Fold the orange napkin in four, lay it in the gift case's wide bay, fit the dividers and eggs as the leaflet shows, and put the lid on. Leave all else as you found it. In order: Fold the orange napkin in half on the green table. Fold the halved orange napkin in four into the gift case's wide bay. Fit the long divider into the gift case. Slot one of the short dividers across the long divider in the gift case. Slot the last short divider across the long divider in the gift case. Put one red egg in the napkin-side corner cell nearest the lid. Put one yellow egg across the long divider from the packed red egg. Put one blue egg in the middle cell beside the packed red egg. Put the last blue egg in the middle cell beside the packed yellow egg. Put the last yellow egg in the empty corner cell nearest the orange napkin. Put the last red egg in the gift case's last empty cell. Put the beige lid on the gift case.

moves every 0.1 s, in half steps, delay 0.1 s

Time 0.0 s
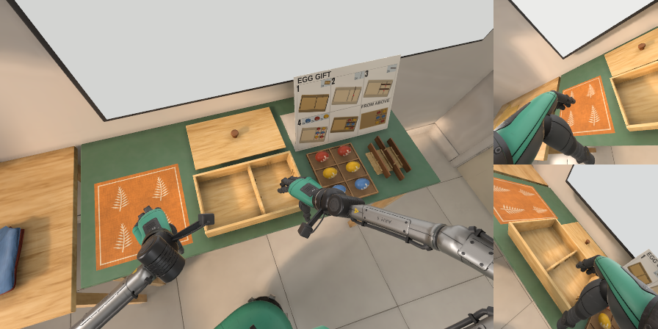C563 R537686313500600500439500579096t515488623i521606624m504606625r487607622l472604602e583575247 L452666287500600499561499421096t515512623i521394624m504394625r487393622l472396602e408634206

hold
R498498502
R491494507504500502500
R481486516508500505500
R468474527513500509500
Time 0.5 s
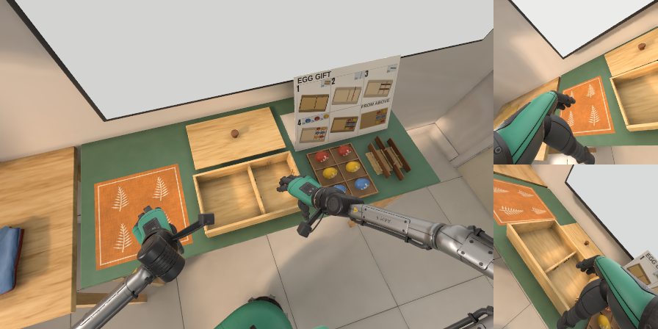C563 R536685314499600502439498579096t515488623i521606624m504606625r487607622l472604602e583575247 L452666287500600499561499421096t515512623i521394624m504394625r487393622l472396602e408634206

R455464538519500512500
R446454548523502514500e511514509
R441442553525504514500e515516509
R441432555527508514500e517520510
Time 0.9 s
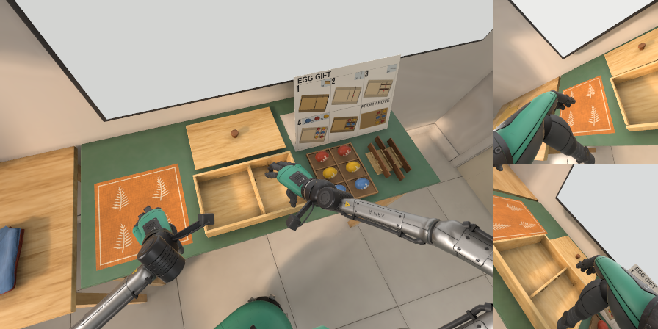C563 R525676323490598516441482579096t515488623i521606624m504606625r487607622l472604602e584577248 L452666287500600499561499421096t515512623i521394624m504394625r487393622l472396602e408634206

R443426553525512514500e519522510
R448422548523514512500e521524512
R454420540519514510500e521526512
R459422531513516509500e521528512
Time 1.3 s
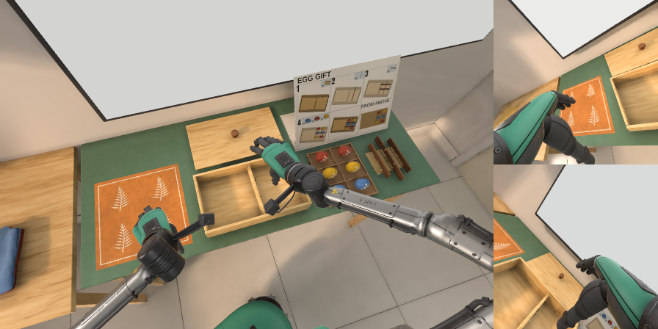C563 R513660335484593534450463578096t515488623i521606624m504606625r487607622l472604602e587581251 L452666287500600499561499421096t515512623i521394624m504394625r487393622l472396602e408634206

R464426517505516506500e519530512
R469430505497514506500e519528512
R472434496489514511500e517526511
R475436488482514519500e515524509
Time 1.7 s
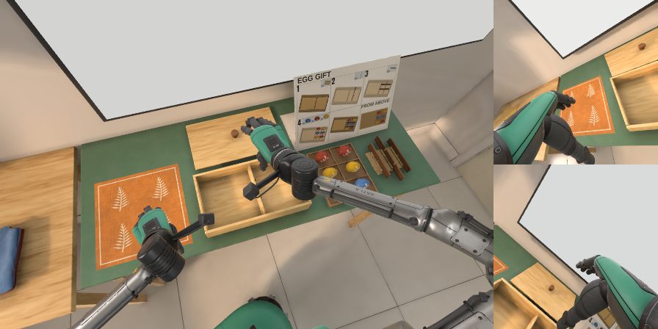C563 R506645338483591537462459583096t515488623i521606624m504606625r487607622l472604602e591586253 L452666287500600499561499421096t515512623i521394624m504394625r487393622l472396602e408634206

R476442478476512520500e511522509
R476444472474508520500e509520507
R477450468474504518500e509518507
R479456466477500516500e507516507
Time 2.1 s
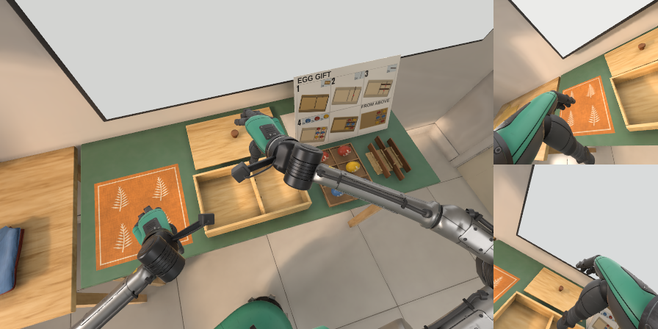C563 R500631331471594520474472593096t515488623i521606624m504606625r487607622l472604602e594592255 L452666287500600499561499421096t515512623i521394624m504394625r487393622l472396602e408634206

R483464466481498512500e506512504
R486470471485496511500e506510503
R490478479489496507500e504508502
R495488488494498503500
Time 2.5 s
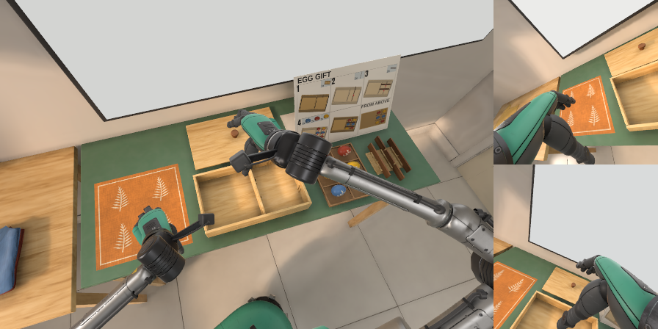C563 R496625325464593509474481595096t515488623i521606624m504606625r487607622l472604602e595593256 L452666287500600499561499421096t515512623i521394624m504394625r487393622l472396602e408634206

hold
hold
hold
Re501508506
Re506534523
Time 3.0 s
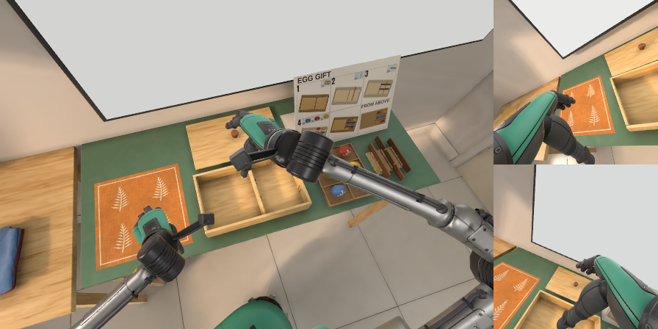C563 R496624324463593507474482595096t515488623i521606624m504606625r487607622l472604602e595594256 L452666287500600499561499421096t515512623i521394624m504394625r487393622l472396602e408634206

R498500500e509558537
Re505566541
Re501560534
R500498500e497554530
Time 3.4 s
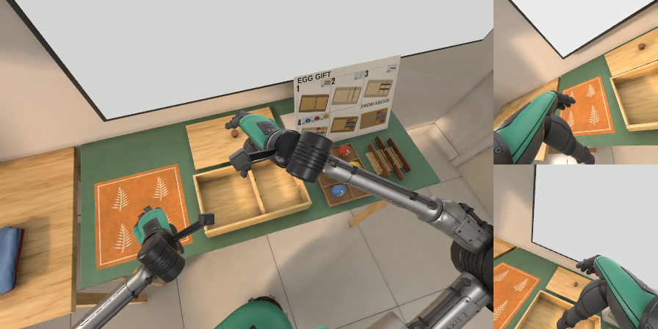C563 R496624324463593507474482595096t515488623i521606624m504606625r487607622l472604602e596604262 L452666287500600499561499421096t515512623i521394624m504394625r487393622l472396602e408634206

Re496544524
Re496534518 L500498498
Re497528514
Re497524512
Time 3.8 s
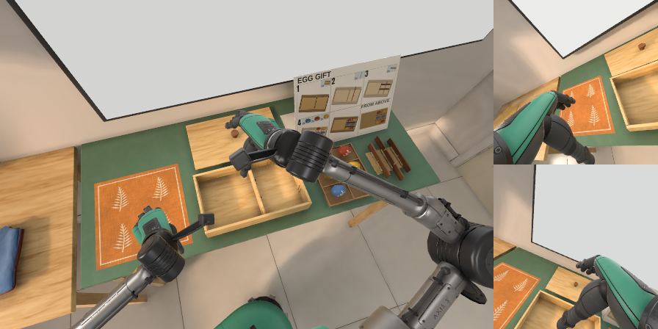C563 R496624324463593507474482595096t515488623i521606624m504606625r487607622l472604602e595614268 L452666287500600499561499421096t515512623i521394624m504394625r487393622l472396602e408634206

hold
Re497516508
R500498498
Re497516508
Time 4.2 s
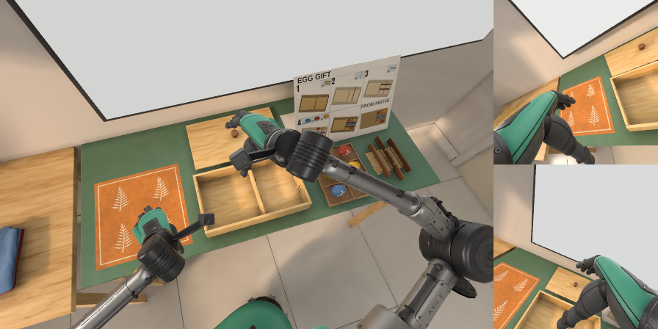C563 R496624324463593507474482595096t515488623i521606624m504606625r487607622l472604602e594617270 L452666287500600499561499421096t515512623i521394624m504394625r487393622l472396602e408634206

hold
Re497512508
hold
Re499510506
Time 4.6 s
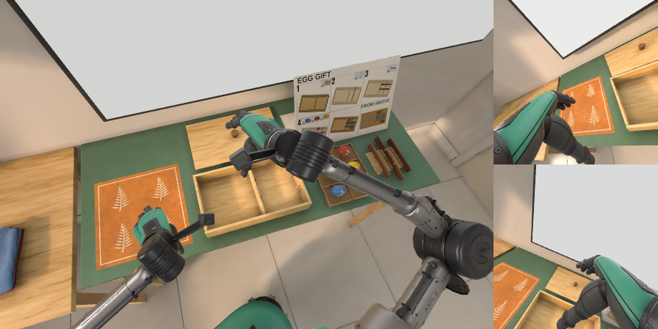C563 R496624324463593507474482595096t515488623i521606624m504606625r487607622l472604602e594621271 L452666287500600499561499421096t515512623i521394624m504394625r487393622l472396602e408634206

hold
Re496512506 Le500498500
R500498500
hold
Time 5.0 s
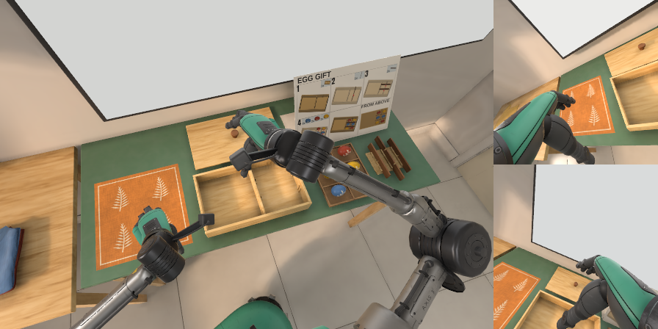C563 R496624324463593507474482595096t515488623i521606624m504606625r487607622l472604602e593622272 L452666287500600499561499421096t515512623i521394624m504394625r487393622l472396602e408634206

hold
hold
hold
B500507493
B501519481
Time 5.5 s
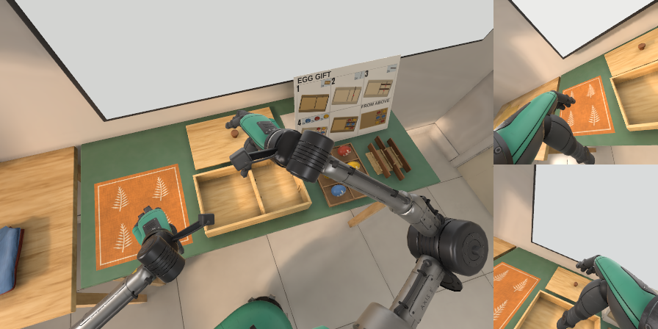C563 R496624324463593507474482595096t515488623i521606624m504606625r487607622l472604602e593622271 L452666287500600499561499421096t515512623i521394624m504394625r487393622l472396602e408634206

B503532466
B504544455
B505553446
B505557440
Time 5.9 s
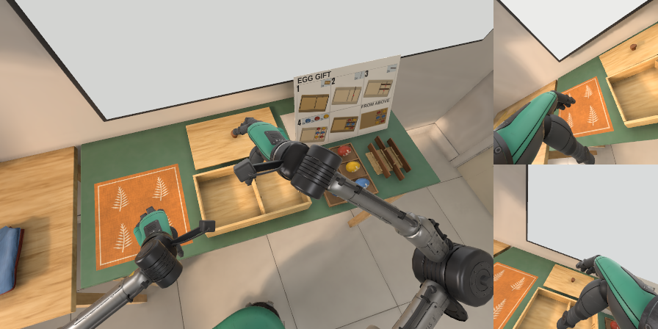C563 R500625316464593511485482597096t515488623i521606624m504606625r487607622l472604602e589623250 L452666284500600499552499414096t515512623i521394624m504394625r487393622l472396602e397634209

B506558439
B505555443
B504548450
B503538460
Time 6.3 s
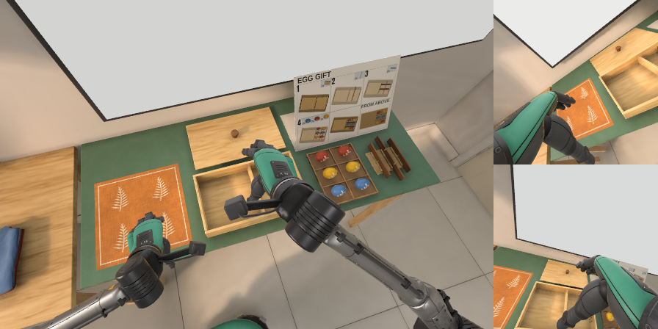C563 R503624303467593517502482598096t515488623i521606624m504606625r487607622l472604602e580623223 L450666280500600499536499407096t515512623i521394624m504394625r487393622l472396602e385634215

B502525474
B501511488
hold
hold
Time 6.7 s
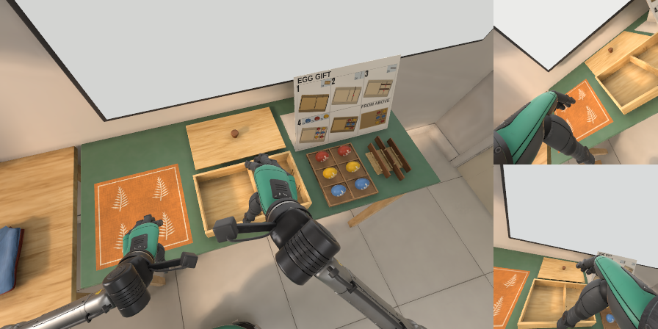C563 R503624298468593520508482598096t515488623i521606624m504606625r487607622l472604602e577623216 L448665278500600499530499405096t515512623i521394624m504394625r487393622l472396602e381634218

hold
hold
hold
hold
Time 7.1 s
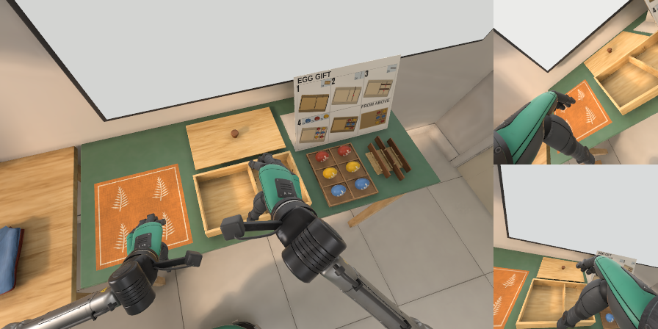C563 R504624298468593519508482598096t515488623i521606624m504606625r487607622l472604602e577623216 L450666279500600499530499405096t515512623i521394624m504394625r487393622l472396602e381634218

hold
hold
hold
E502500
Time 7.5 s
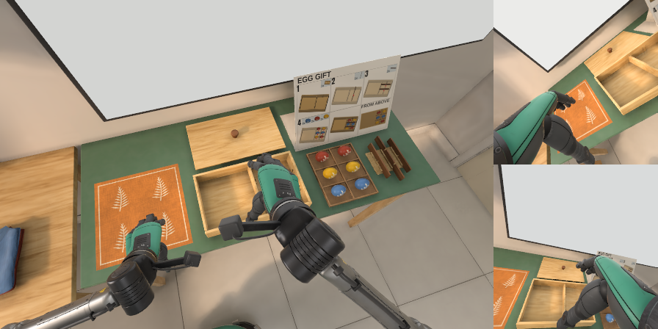C563 R504624299468593519508482598096t515488623i521606624m504606625r487607622l472604602e577623216 L450666279500600499530499405096t515512623i521394624m504394625r487393622l472396602e381634218

E519497
E548492
E580486
E601483
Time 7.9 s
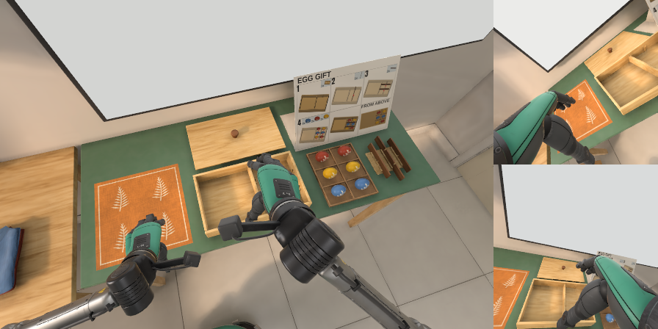C563 R504624298468593519508482598096t515488623i521606624m504606625r487607622l472604602e577623216 L449666279500600499530499405096t515512623i521394624m504394625r487393622l472396602e381634218

E601483
E581487
hold
hold
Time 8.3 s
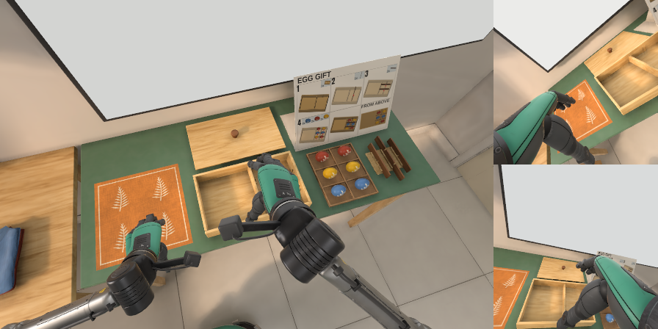C563 R504624298468593519508482598096t515488623i521606624m504606625r487607622l472604602e577623216 L449666279500600499530499405096t515512623i521394624m504394625r487393622l472396602e381634218

hold
hold
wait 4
Li501500500r500505501
Lm501500500r500528499l501515506
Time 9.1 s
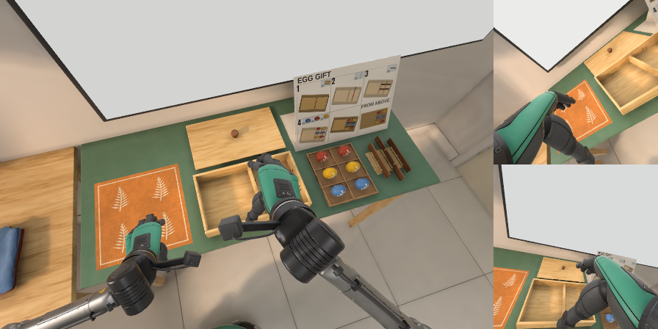C563 R504624298468593519508482598096t515488623i521606624m504606625r487607622l472604602e577623216 L449666279500600499530499405096t515512623i521394624m504394625r487393622l472396602e381634218

Li502500500m502500500r501560478l505546502
Li502500500r502560452l507564478
Lr503536447l506549454
Lr502509465l503521458
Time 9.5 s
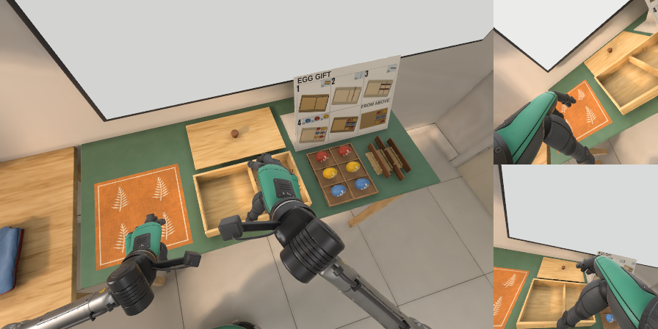C563 R504624298468593519508482598096t515488623i521606624m504606625r487607622l472604602e577623216 L449666279500600499530499405096t515512623i523395624m506394625r488451602l475441604e381634218

Ll500500478
Ll500498493
Lr500500499
Ri501500500r500495501
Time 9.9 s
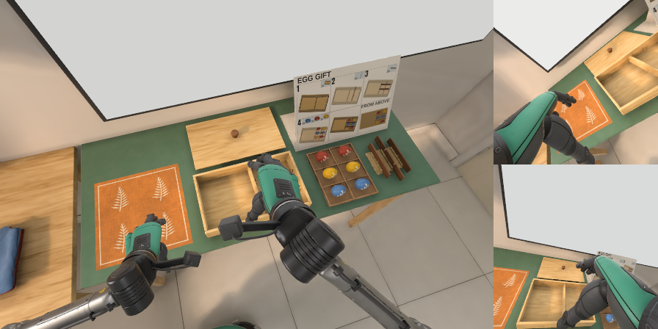C563 R504624298468593519508482598096t515488623i521606624m504606625r487607622l472604602e577623216 L449666279500600499530499405096t515512623i524395624m506394625r490460567l478461561e381634218

Rm501500500r500472499l501485506 Ll501500499
Ri502500500m502500500r501440477l505454502
Rr502441452l507436478
Rr504464447l506451454
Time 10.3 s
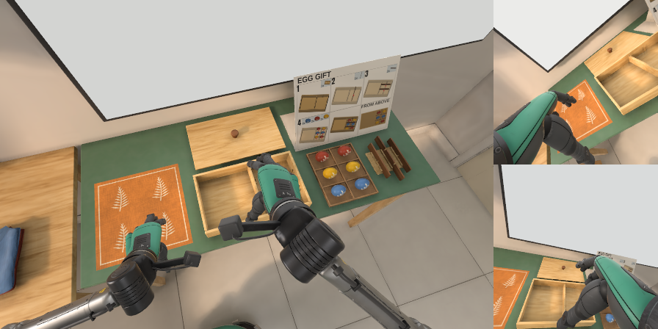C563 R504624298468593519508482598096t515488623i523605624m506606625r488549601l475559604e577623216 L449666279500600499530499405096t515512623i524395624m506394625r490460566l479461560e381634218

Rr502491466l504479458
Rl501499479
Rl500502493
Rr500500499 L488506498t500496501i500507501m500504500
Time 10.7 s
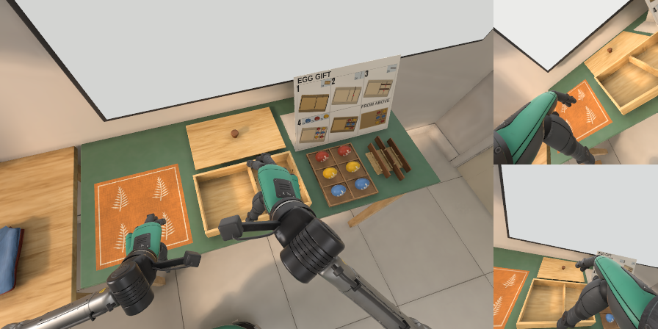C563 R504624298468593519508482598096t515488623i523606624m506606625r490540567l478538563e577623216 L449666279500600499530499405096t515512623i524395624m506394625r490460566l479461560e381634218

L459522496498498499500t500490501i500513501m500510500
Rl501500498 L433536493t500489501i500514501m500512500
L415544491496498499500t500488500i500512500m500512500
L407550491494496498500t500488500i500511500m500512500
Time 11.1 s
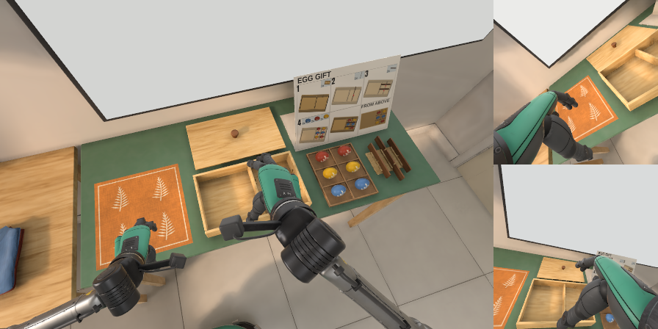C563 R504624299468593519508482598096t515488623i523606624m506606625r490540566l479539560e577623216 L440671278500600498531498405081t515502624i524408626m506404625r490460566l479461560e375637215

L407552491t500487500i500511500m500512500e429520452
L407550491496496499500t500486500i500510500m500512500
L407550491496496499500i500505500m500510500
L407550491496496499500t500497500i500504500m500505500
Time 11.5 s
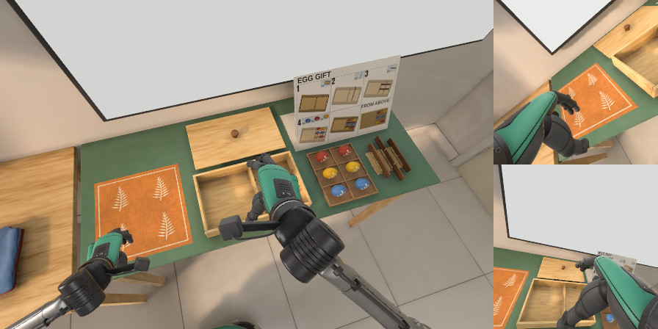C563 R504624298468593519508482598096t515488623i523606624m506606625r490540566l479539559e577623216 L420682275502600495534495406052t515487624i524421626m506419625r490460566l479461560e360642204

L405552490496496499500t500498500m500503500
L405550490496496499500t500495499i500505499m500503499r500500499l500500499e455508443
L407550491496496499500t499500500i500501500m500501500r500499500e460504444
L413556491496496499500t500499500i500499500
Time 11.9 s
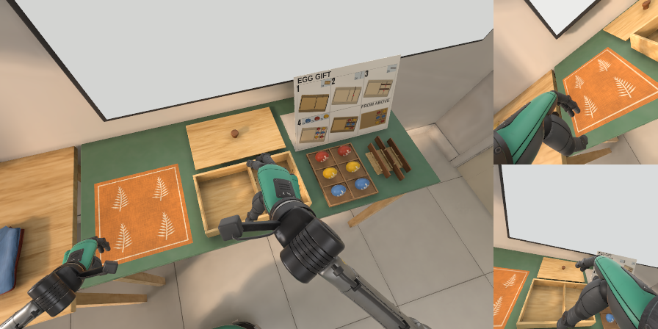C563 R504624298468593519508482598096t515488623i523606624m506606625r490540566l479539559e577623216 L399693273503600492536492407043t515482624i524425625m506424625r490460566l479461560e349645192

L427570493496498499500r500500501
L445576494498498499500i500499500
L472570496
L490552499
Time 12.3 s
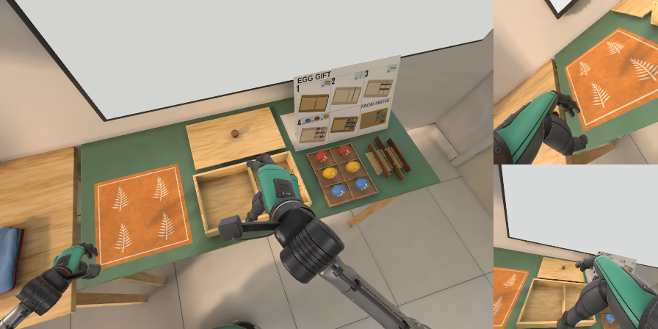C563 R504624298468593519508482598096t515488623i523606624m506606625r490540566l479539559e577622216 L385710272504599490538489408044t515482624i524424625m506423625r490460567l479461559e345650182

L500524500
L500504500
L501500498500500500500
hold
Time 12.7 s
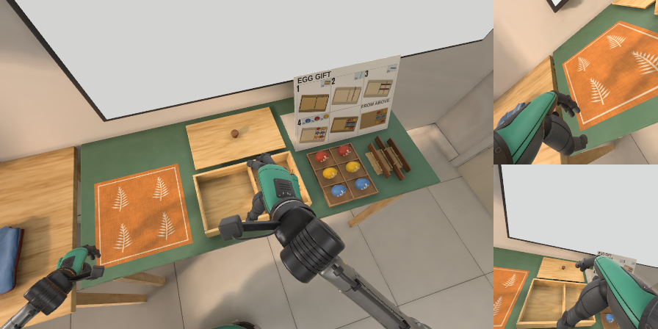C563 R504624298468593519508482598096t515488623i523606624m506606625r490540566l479539559e577622216 L385713272504599490538490408044t515482624i524424625m506423625r490460567l479461559e345651182

hold
R502500501
R506500500500502500500 L500498500
R512500502498506501500
R518500501498508501500
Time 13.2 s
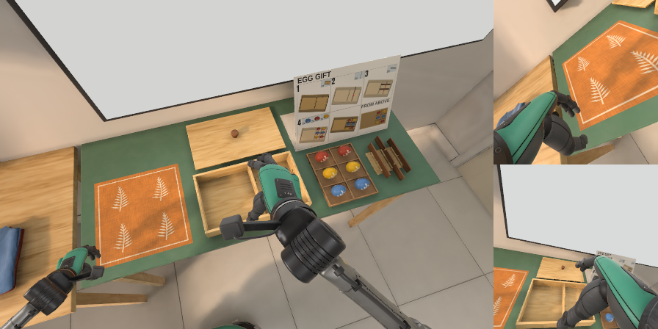C563 R505624299468593520509482598096t515488623i523606624m506606625r490540566l479539559e577623216 L385713272504599490538490408044t515482624i524424625m506423625r490460567l479461559e345651182

R522502502497508503500
R527504502497510503500
R532504503495512503500
R535506502494514505500
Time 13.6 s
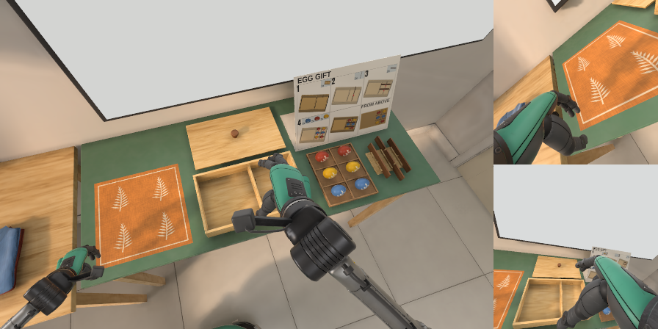C563 R511625299467593519518486597096t515488623i523606624m506606625r490540566l479539559e578624214 L385713272504599490538490408044t515482624i524424625m506423625r490460567l479461559e345651182

R539508501492516506500
R541508502492518506500
R543510502491520508500
R544514501491520510500
